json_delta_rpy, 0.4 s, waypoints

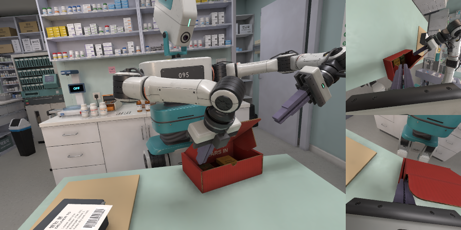R 457 -85 964, -56 1 -83, -8 100 6, 2. L 493 175 1058, -15 -76 -63, 5 -64 77, 5. Base. Camera 938 -318 1242, -92 29 -24, 32 94 -9

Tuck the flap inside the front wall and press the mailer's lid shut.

{"right": {"position": {"x": -0.2, "y": 0.0, "z": -0.7}, "rotation": {"roll": 0.0, "pitch": 0.0, "yaw": 0.1}, "grip": 0.00}, "left": {"position": {"x": 12.1, "y": -61.7, "z": 44.3}, "rotation": {"roll": -26.5, "pitch": 1.3, "yaw": -1.4}, "grip": 0.02}, "base": {"forward": -0.2, "left": 0.0, "turn_left": 0.0}}
